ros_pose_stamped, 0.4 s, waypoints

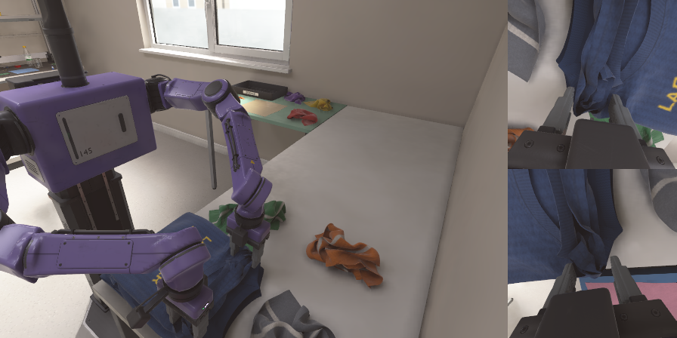R 606 -161 859, -9 -1 -100, 99 6 -9, 54. L 592 51 858, -9 -1 -100, -99 -6 9, 54. Base. Camera 907 -357 1416, -50 70 -50, 81 58 0
right_pose: {position: {x: 0.6059, y: -0.1606, z: 0.8586}, orientation: {x: -0.684, y: -0.728, z: 0.032, w: 0.030}}
right_gripper: {position: 0.0543}
left_pose: {position: {x: 0.5920, y: 0.0510, z: 0.8581}, orientation: {x: 0.727, y: -0.685, z: -0.028, w: 0.033}}
left_gripper: {position: 0.0542}
base: {forward: 0.0000, left: 0.0000, turn_left: 0.000}

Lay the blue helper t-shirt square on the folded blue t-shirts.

right_pose: {position: {x: 0.6059, y: -0.1603, z: 0.8728}, orientation: {x: -0.685, y: -0.728, z: 0.019, w: 0.017}}
left_pose: {position: {x: 0.5924, y: 0.0513, z: 0.8724}, orientation: {x: 0.728, y: -0.685, z: -0.018, w: 0.022}}
